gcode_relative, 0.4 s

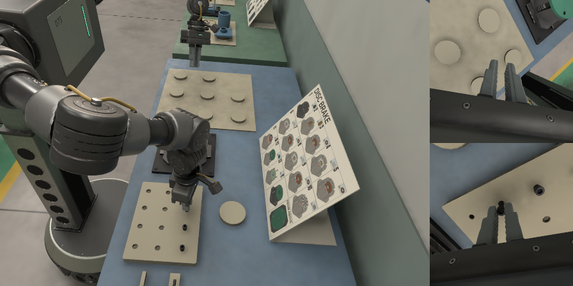R 507 -312 49, 0 0 -100, -18 -98 0, 12. L 451 227 186, 2 -44 -90, -69 -66 31, 12. Base. Camera 583 -790 769, -2 72 -70, 99 9 6

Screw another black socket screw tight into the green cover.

T1 G91 G1 X-5.1 Y18.2 Z80.5 A0.1 B-0.3 C10.0 S0.0
